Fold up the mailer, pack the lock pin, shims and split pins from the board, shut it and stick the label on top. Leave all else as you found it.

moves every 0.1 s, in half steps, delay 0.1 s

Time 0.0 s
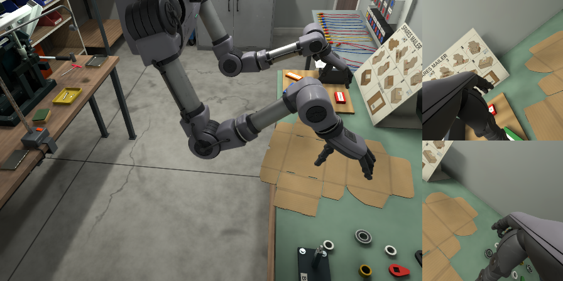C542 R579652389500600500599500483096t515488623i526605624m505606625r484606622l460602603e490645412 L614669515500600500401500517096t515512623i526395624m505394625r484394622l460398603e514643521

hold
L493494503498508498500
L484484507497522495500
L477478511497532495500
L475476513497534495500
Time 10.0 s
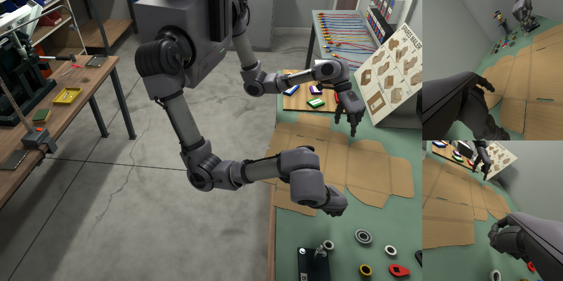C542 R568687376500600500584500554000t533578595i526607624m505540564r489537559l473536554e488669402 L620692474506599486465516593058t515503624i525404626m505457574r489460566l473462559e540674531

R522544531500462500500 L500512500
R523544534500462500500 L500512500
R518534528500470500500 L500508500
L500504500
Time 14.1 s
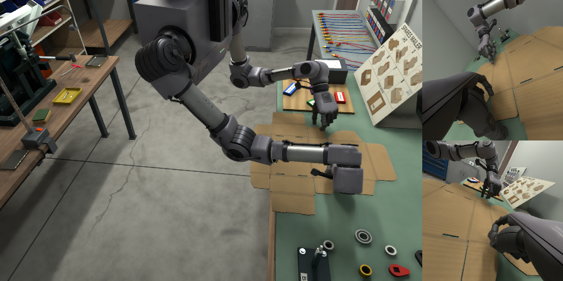C542 R591702419493596526550481585000t533578595i526610622m505540564r489537559l473536554e514660422 L599699485502599485485515598040t517495624i524424610m505456574r489460566l473462560e527675550

R557510578518488502500 L509514506500518500500t498492487
R535518548 L505508503500512500500t499491489
R511530517 Lt500492502i499508498m500500498r500500498l500500499
R498540502 Lt500502501i500501500m500500499r500500499l500500499
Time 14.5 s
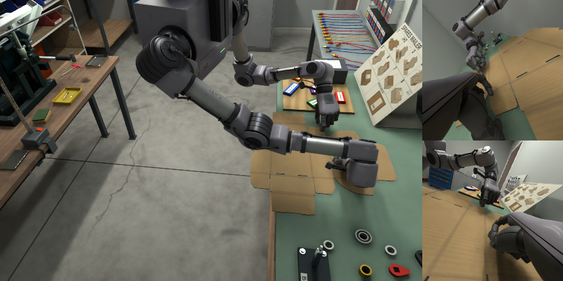C542 R601704433489593534544474586000t533578595i526610622m505540564r489537559l473536554e526649423 L601701486500599486495514599029t515485611i524424610m505456574r489460566l473462560e532674551

R497536497 Lt500500496i500498500m500500501r500500501l500500501
R500524498i500498500 Lt500497496i500501499m500500499r500500499l500500499
Lt500502499i500498501m500500501r500500501l500500501
Lt500500499i500498501
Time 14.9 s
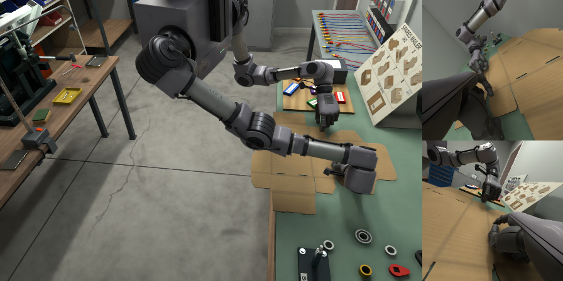C542 R601709432490593536544471585000t533578595i527617618m505540564r489537559l473536554e527647421 L601701486500599486495514599026t515483610i523427609m505456573r489460565l473462559e532674551

R498512502i499493503 Lm500500501r500500501l500500501
Ri499492503 Lt500499498
Ri499491504
Ri499490504
Ri499489505 L500498502
Ri499489505
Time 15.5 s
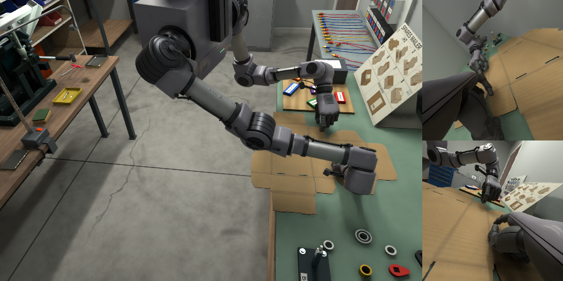C542 R601709433491593537544471585000t533578595i527617618m505540564r489537559l473536554e527647421 L601701486500599486495514599028t515483608i524424610m505456574r489460566l473462560e532674551

Ri499488505
Ri499487505
Ri499486505
Ri498486506 L498508500
Ri498485506 L498520498500498500500
Ri498484506 L497522493
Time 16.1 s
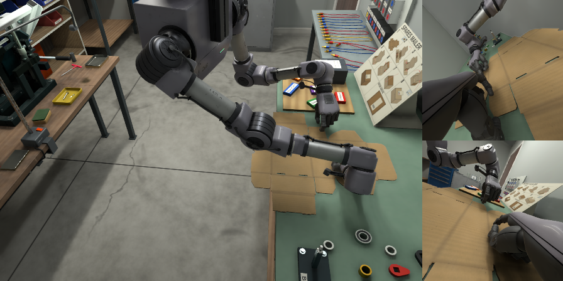C542 R601709433491592537543470585000t533578595i527615619m505540564r489537559l473536554e527647421 L601702486500599486495514599028t515483608i524424610m505456574r489460566l473462560e531674550

Ri498482506 L498512489
Ri498481506 L497502487
Ri498480506 L495502485
R495516497493502505500i498480506 L496502489
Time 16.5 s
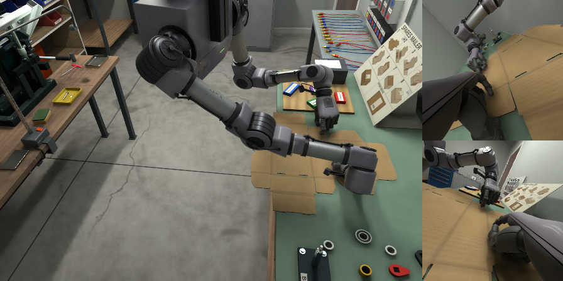C542 R601708433491592537543470585000t533578595i527614620m505540564r489537559l473536554e527647421 L601704484500599486495514599028t515483608i524424610m505456574r489460566l473462560e530675547

R495516497i498479506 L497502493498500500500
L497496493
Ri498479506 L496484491t500498500
L496472489498500500500
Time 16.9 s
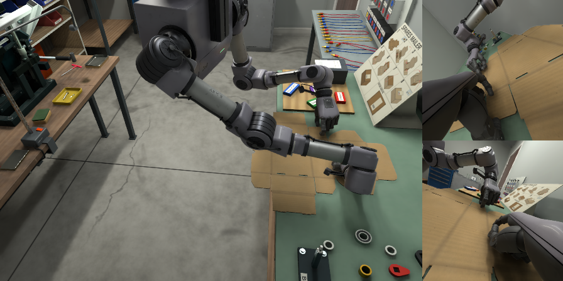C542 R601708433491592538543469585000t533578595i527612620m505540564r489537559l473536554e528647420 L600704483501599486495514599029t515485609i524424610m505456574r489460566l473462560e530676546

Ri498479506 L497468487496500499500
Ri498479505 L495468485t501496499
L494468480494500501500
Ri498479505 L492464470490500500500t501495499
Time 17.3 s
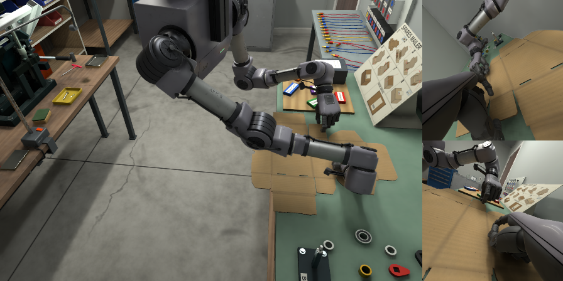C542 R602708433491592538543469585000t533578595i527611621m505540564r489537559l473536554e528647420 L600698482501599485495515599031t515486609i524424610m505456574r489460566l473462560e531675545

L490464459488500499500t501495499
L489468445485500501500t501494499
L488482434484500501500t501494499
L484502429482500500500t501493499
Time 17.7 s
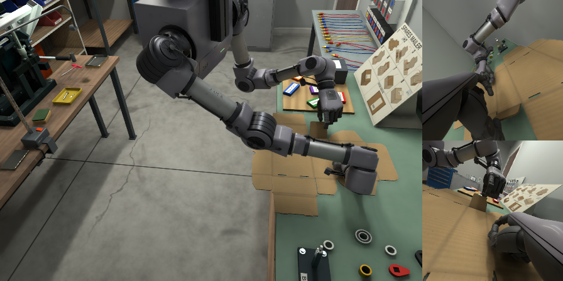C542 R602708433491592538544469584000t533578595i526609622m505540564r489537559l473536554e528647420 L599690475502598479495521598030t516485608i524424610m505456574r489460566l473462560e531676540

Ri498482504 L482522431482500500500t499496500
Ri498482505 L483536437482500500500
Ri498481505 L487532444482500500500t498504502
L490534453488498499500t499503501
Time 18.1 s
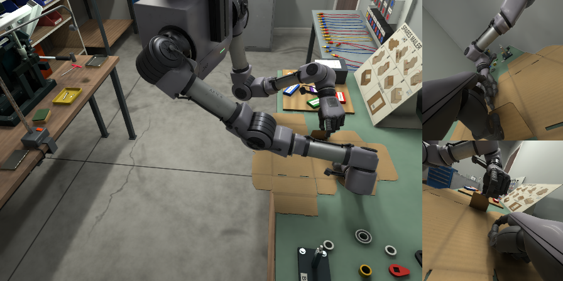C542 R602708433491592538544469585000t533578595i527611621m505540564r489537559l473536554e528647420 L597691461502595467495533594023t516478607i524424610m505456574r489460566l473462560e527677528

L490544459t499503501
L492540472498500500500t499503500
L497520487t500502500
Ri498480505
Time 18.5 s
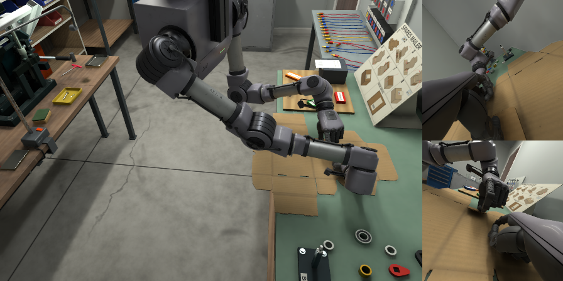C542 R602708433491592538544469585000t533578595i527611621m505540564r489537559l473536554e528647420 L595699452502593462495538592027t515482608i524424610m505456574r489460566l473462560e522677521

Lt500501500
Ri498480505
hold
hold
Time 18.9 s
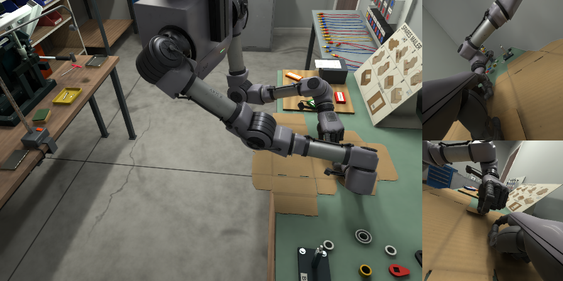C542 R602708433491592538544469585000t533578595i526610621m505540564r489537559l473536554e528647420 L596699452502593462495538592028t515484608i524424610m505456574r489460566l473462560e522677521

L496504501t501500501
hold
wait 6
Lt500499500
Lt500499499
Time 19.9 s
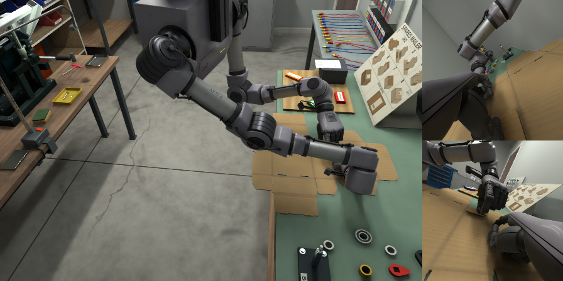C542 R602708433491592538544469585000t533578595i526610621m505540564r489537559l473536554e528647420 L596699452502593462495538592028t516483609i524424610m505456574r489460566l473462560e522677521

Ri498479505
hold
hold
Lt501499500
L499486512
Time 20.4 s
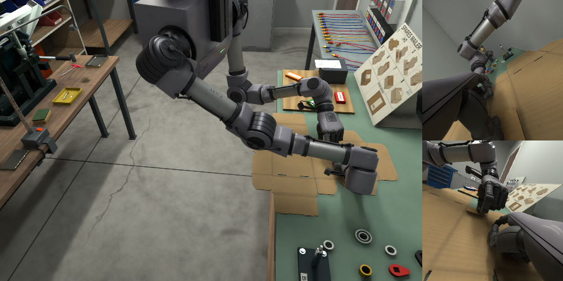C542 R602708433491592538544469585000t533578595i526610621m505540564r489537559l473536554e528647420 L596700452502593462495538592027t516482608i524424610m505456574r489460566l473462560e522677521

L501462533504500501500
L507448555508500500500t500499500
L509452565514500501500t499500501
L511456564516498501500t499501501
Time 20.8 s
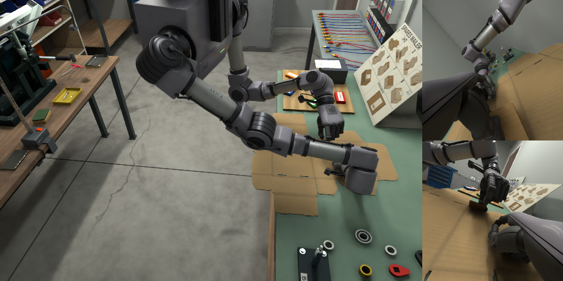C542 R602708433491592538544469585000t533578595i526610621m505540564r489537559l473536554e528647421 L596693458502594465495535593026t516481608i524424610m505456574r489460566l473462560e524678526

L515456552516496503500t499502501
L527466528513488505500
L544486503515478507500t500501500
Ri498480505 L554504485516470510500
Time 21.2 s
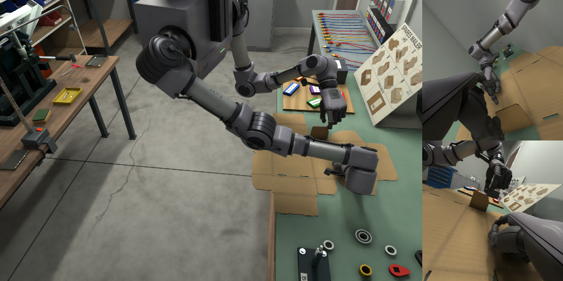C542 R602708433491592538544469585000t533578595i526610621m505540564r489537559l473536554e528647420 L601684469502597476488524596028t515483609i524424610m505456574r489460566l473462560e534676531

L560514476516468510500
L561520474516468510500
L561524472516468510500
L561526472517468508500
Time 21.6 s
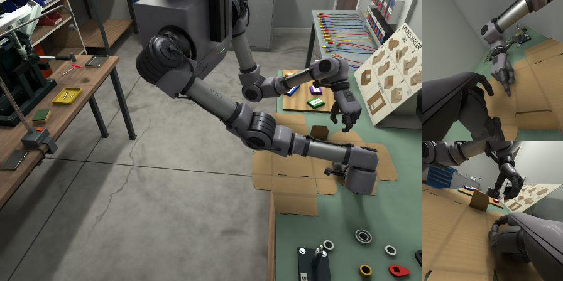C542 R602708433491592538544469585000t533578595i526610621m505540564r489537559l473536554e528647421 L614687465498599487466511593028t515483609i524424610m505456574r489460566l473462560e540673516

L561528472517468508500
L562528470517466508500
L562528468517466508500
L562526468517468508500
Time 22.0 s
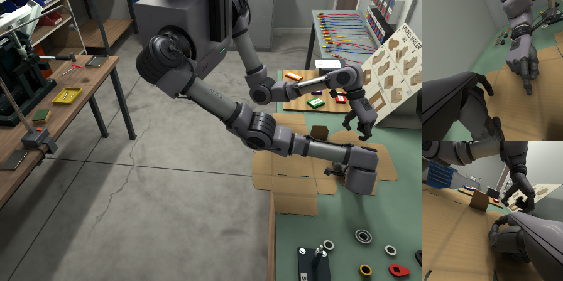C542 R602708433491592538544469585000t533578595i526610621m505540564r489537559l473536554e528647420 L626692460494600496447500585028t515483609i524424610m505456574r489460566l473462560e545669507

L562524470517468508500
L564522469517468508500
L564524469516466510500
L564522469517468508500
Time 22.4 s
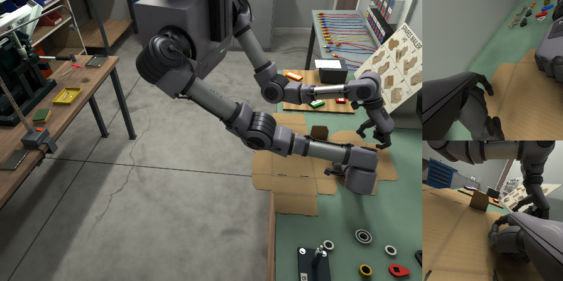C542 R602708433491592538544469585000t533578595i526610621m505540564r489537559l473536554e528647421 L639696454486599505430486570028t515483609i524424610m505456574r489460566l473462560e555659497

L560520470517470508500
L546516475513476505500
L525510487508486502500
hold
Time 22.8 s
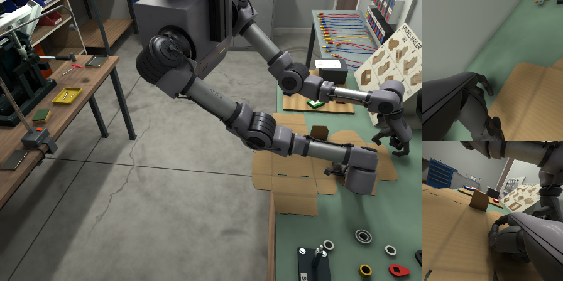C542 R602708433491592538544469585000t533578595i526610621m505540564r489537559l473536554e528647421 L651700449478597512418475551028t515483609i524424610m505456574r489460566l473462560e569643489

L496504499
hold
L496504499
L494512501
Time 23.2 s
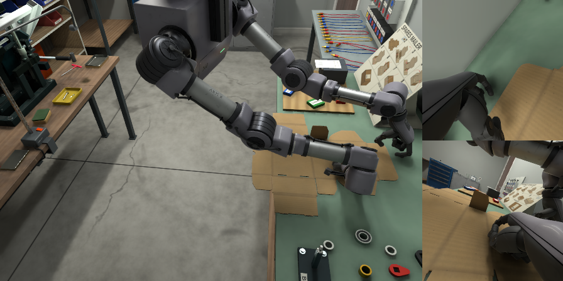C542 R602708433491592538544469585000t533578595i526610621m505540564r489537559l473536554e528647420 L652700448478597513417474549028t515483609i524424610m505456574r489460566l473462560e570641488

L492516500500498500500
L490518500
L488514499
L485510501
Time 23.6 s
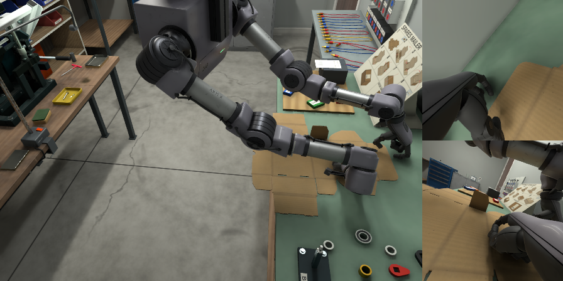C542 R602708433491592538544469585000t533578595i526610621m505540564r489537559l473536554e528647420 L651703448478597513416475549028t515483609i524424610m505456574r489460566l473462560e569642488

L483504503
L479504504
L481504504
hold
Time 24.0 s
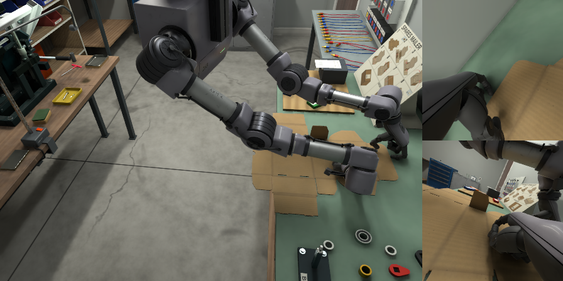C542 R602708433491592538544469585000t533578595i526610621m505540564r489537559l473536554e528647420 L649703448479597513416475549028t515483609i524423610m505456574r489460566l473462560e566646489

L490504500503500507500
L493498496509500516500i500504500
L493494496512500521500i499505499
L490492498509502516500i499506499
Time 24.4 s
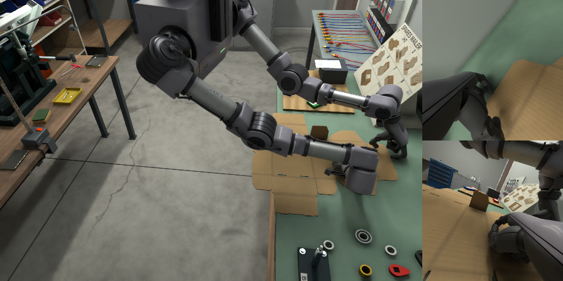C542 R602708433491592538543469585000t533578595i526610621m505540564r489537559l473536554e528647420 L648702449473595516417468547030t515483609i524420611m505456574r489460566l473462560e570640487

L488490499i499507499
L488492499i499508498
L486494499i499510498
Ri498481505 L486494499i499511497
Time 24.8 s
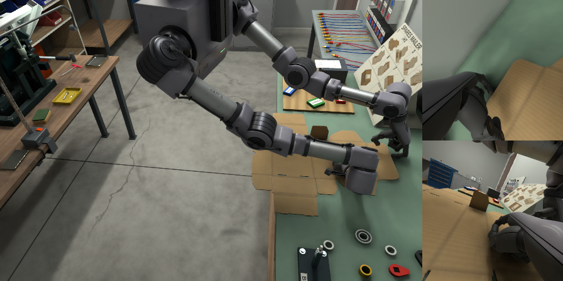C542 R602708433491592538543469585000t533578595i526610621m505540564r489537559l473536554e528647420 L648700449469593518419464546031t515483609i524419611m505456574r489460566l473462560e571638486

L492498498498502500500i499512497
L503508497497502495500
L509518498494502491500i499512497
L506526501490502488500i499508497
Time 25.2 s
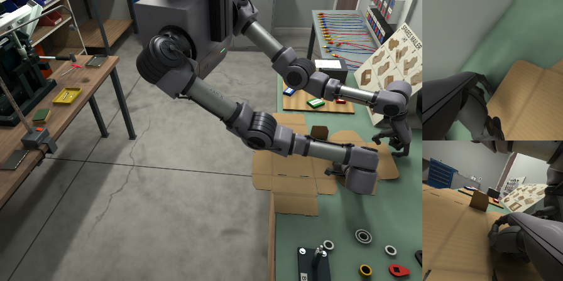C542 R602708433491592538543469585000t533578595i526610621m505540564r489537559l473536554e528647420 L648699448470594517418466547028t515483609i524423610m505456574r489460566l473462560e570639487

L502526502492500488500i500496501
L498516502495500493500i501493502
L498506500
Li500496501
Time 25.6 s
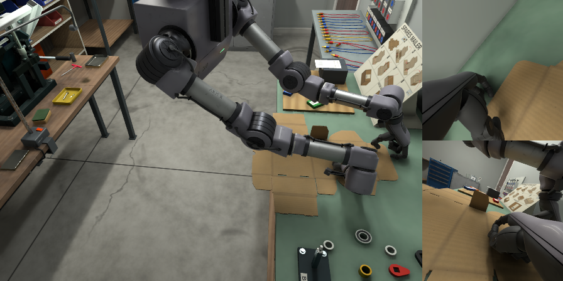C542 R602708433491592538544469585000t533578595i526610621m505540564r489537559l473536554e528647420 L649703448477597513416474548026t515483609i523427609m505456574r489460566l473462560e568644488

hold
Ri498480504 L496502501
L491504502
L485504503
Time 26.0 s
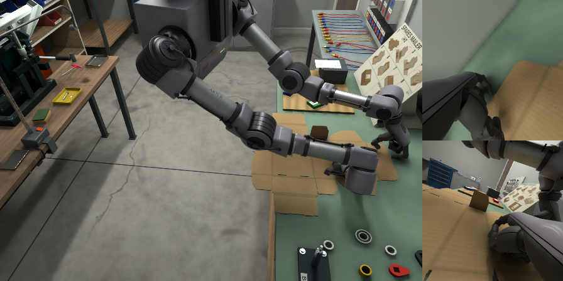C542 R602708433491592538544469585000t533578595i526610621m505540564r489537559l473536554e528647420 L650703448478597512416475549028t515483609i524424609m505456574r489460566l473462560e568644488

Ri498480505 L481504502i500501500
L483504503
hold
L490504500503500507500
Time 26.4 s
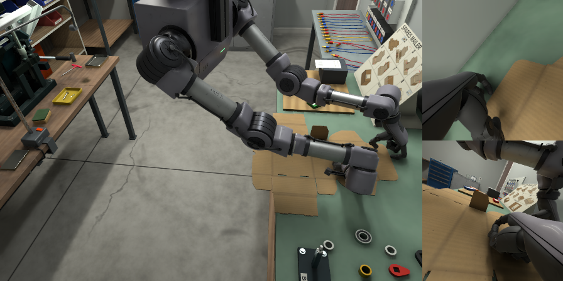C542 R602708433491592538543469585000t533578595i526610621m505540564r489537559l473536554e528647421 L648703449478597512416475548030t515483609i524421610m505456574r489460566l473462560e565647489

L490498498509500516500i499505500
L490494498512502519500i499506500
L490492498509502514500i499507499
L488494497504502509500i499509498
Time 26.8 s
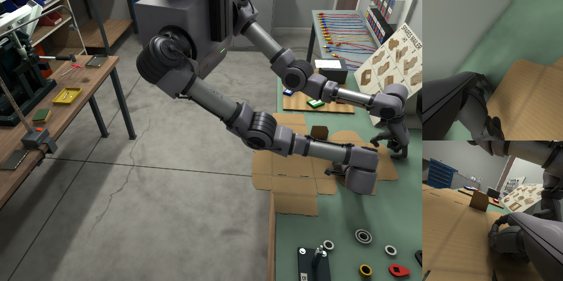C542 R602708433491592538543469585000t533578595i526610621m505540564r489537559l473536554e528647421 L648701449470594518418465546031t515483609i524419611m505456574r489460566l473462560e570639487

L488494499i499510498
L486494499i499511497
Ri498481505 L486494499i499512497
L486496499
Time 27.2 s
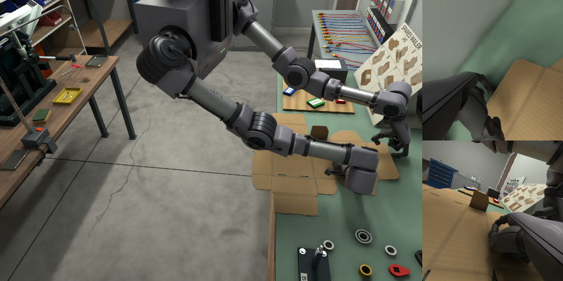C542 R602708433491592538543469585000t533578595i526610621m505540564r489537559l473536554e528647420 L648699449469593518419464546030t515483609i524419611m505456574r489460566l473462560e570639487

L485500501i499513496
Li499513496
Li499514496
Li499514496
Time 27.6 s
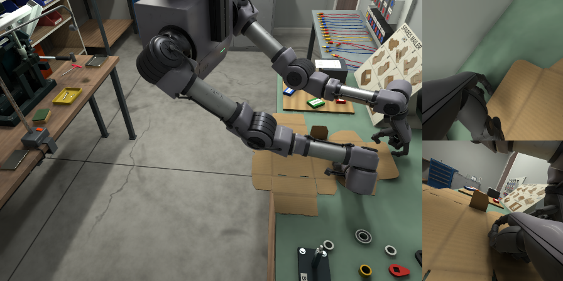C542 R602708433491592538543469585000t533578595i526610621m505540564r489537559l473536554e528647420 L648698449469593518419464546030t515483609i524421610m505456574r489460566l473462560e570639487

hold
L486508499i499513496
Li499513496
hold
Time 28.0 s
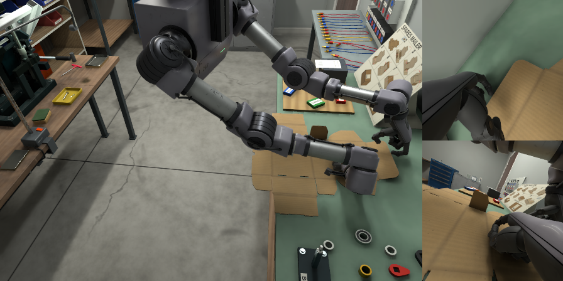C542 R602708433491592538543469585000t533578595i526610621m505540564r489537559l473536554e528647421 L648698449469593518419464546028t515483609i524423609m505456574r489460566l473462560e570639487

hold
Li499512497
L487510501500502502500
L498514500498502498500i499511498
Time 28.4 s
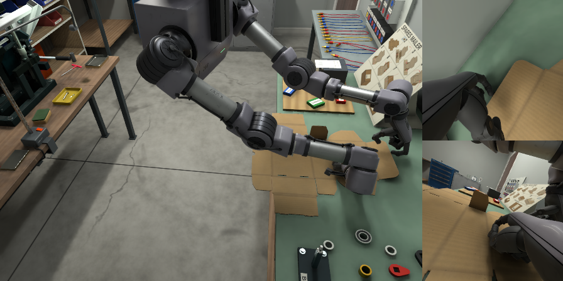C542 R602708433491592538543469585000t533578595i526610621m505540564r489537559l473536554e528647420 L648698449469593518419464546027t515483609i523425609m505456574r489460566l473462560e570639487

L506522499495500493500
L504528501492500488500
L499530504491500486500i500499501
L498520502i501491503
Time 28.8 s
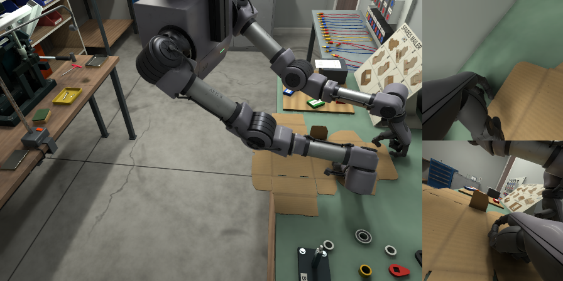C542 R602708433491592538543469585000t533578595i526610621m505540564r489537559l473536554e528647420 L649702448475596514417471547022t515483609i523435607m505456574r489460566l473462560e570641487

Li501490502
L500502500500500498500i501492502
hold
Ri498481506
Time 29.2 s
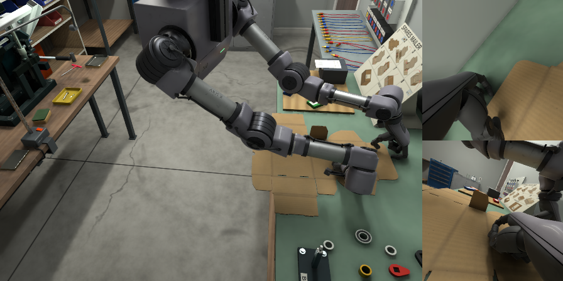C542 R602708433491592538543469585000t533578595i526610621m505540564r489537559l473536554e528647420 L650703449478597513416475547027t515483609i523425609m505456574r489460566l473462560e567644488

Li500498500
L493502503
Ri498480505 L487504503
Ri498479505 L485504505
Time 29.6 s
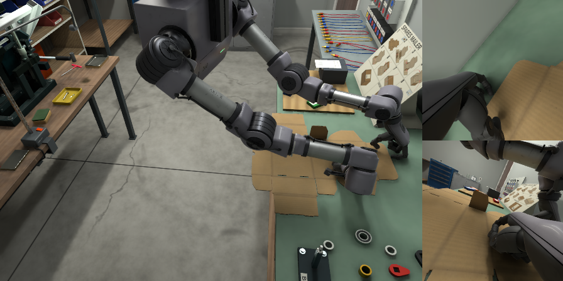C542 R602708433491592538543469585000t533578595i526611622m505540564r489537559l473536554e528647420 L649703449478597513416475547028t515483609i524423609m505456574r489460566l473462560e567645489

L485504503502500502500
Ri498480505 L489498502504500509500i500500501
Ri498481504 L494494501507500514500i500501501
L496490501509500516500i500503501
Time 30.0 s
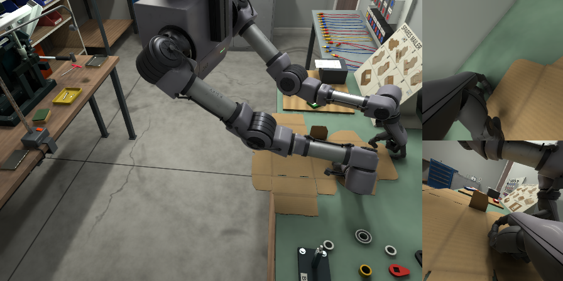C542 R602708433491592538543469585000t533578595i526610622m505540564r489537559l473536554e528647420 L647703449475596514416471547030t515483609i524421610m505456574r489460566l473462560e566646489

Ri498483504 L494488501507500514500
Ri498482504 L494486501504502509500i500505500
L492488500i499506499
L490488500
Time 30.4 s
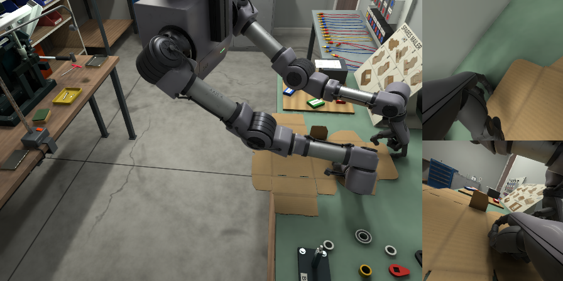C542 R602708433491592538543469585000t533578595i526610621m505540564r489537559l473536554e528647420 L647700449468593518419463546030t515483609i524420611m505456574r489460566l473462560e570639487

L487486501i499507498
L485486501i499508498
L484484501i499509497
L481484502i499510497
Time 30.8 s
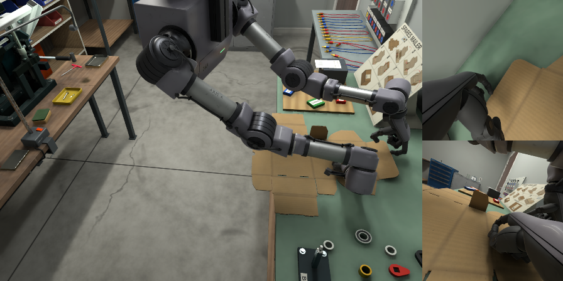C542 R602708433491592538543469585000t533578595i526610621m505540564r489537559l473536554e528647420 L646696449468593518419464546030t515483609i524420611m505456574r489460566l473462560e569641487

L481486502i499510497
Ri498482505 L483494503i499510497
Li499510497
hold
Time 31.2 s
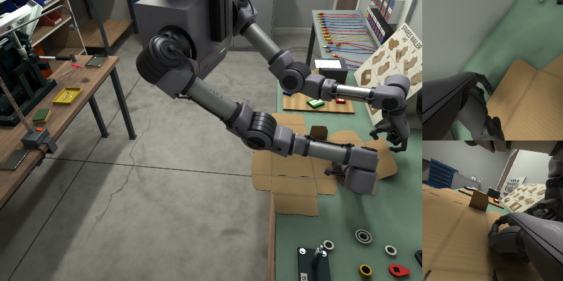C542 R602708433491592538543469585000t533578595i526610621m505540564r489537559l473536554e528647420 L644693449468593518419464546029t515483609i524423609m505456574r489460566l473462560e567643487

Ri498481505 L491506502502500502500
hold
Li499508499
Li499507500
